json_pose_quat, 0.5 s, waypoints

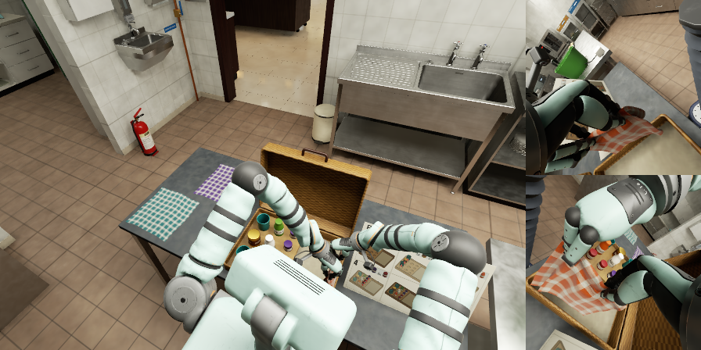R 437 -36 1035, 0 0 -100, -1 100 0, 0, tips 15 31 105, 19 42 106, 6 39 105. L 358 -35 1036, 0 0 -100, -1 100 0, 0, tips 12 -29 105, 18 -41 105, 4 -41 106. Base. Camera -110 -70 1944, 62 36 -70, 46 -89 -5
{"right": {"position": [0.437, -0.036, 1.035], "rotation": [0.001, -0.007, 1.000, 0.001], "gripper": 0.000, "thumb": [0.015, 0.031, 0.105], "index": [0.019, 0.042, 0.106], "middle": [0.006, 0.039, 0.105]}, "left": {"position": [0.358, -0.035, 1.036], "rotation": [0.001, -0.005, 1.000, 0.001], "gripper": 0.000, "thumb": [0.012, -0.029, 0.105], "index": [0.018, -0.041, 0.105], "middle": [0.004, -0.041, 0.106]}, "base": [0.000, 0.000, 0.000]}

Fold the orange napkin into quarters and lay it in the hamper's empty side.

{"right": {"position": [0.436, -0.068, 1.014], "rotation": [0.002, -0.006, 1.000, -0.002], "thumb": [0.016, 0.053, 0.095], "index": [0.016, 0.027, 0.099], "middle": [0.004, 0.033, 0.101]}, "left": {"position": [0.356, -0.067, 1.016], "rotation": [0.001, -0.006, 1.000, -0.001], "thumb": [0.015, -0.053, 0.095], "index": [0.017, -0.028, 0.099], "middle": [0.004, -0.033, 0.101]}}
